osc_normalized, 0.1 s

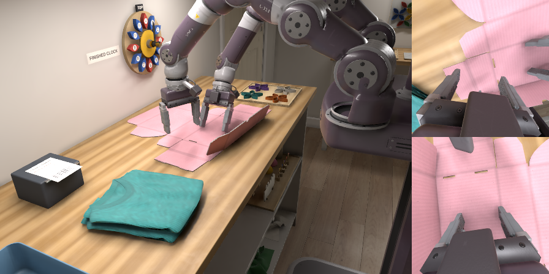R 513 -22 20, 4 47 -88, 100 -7 0, 80. L 548 129 81, -1 -5 -100, -57 -82 5, 90. Base. Camera 46 940 492, 41 -80 -43, -89 -45 -3

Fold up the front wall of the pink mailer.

[0.000, 0.000, 0.000, 0.000, 0.000, 0.000, -0.70, 0.074, 0.020, -0.068, -0.013, 0.017, 0.204, -1.00, 0.000, 0.000, 0.000]
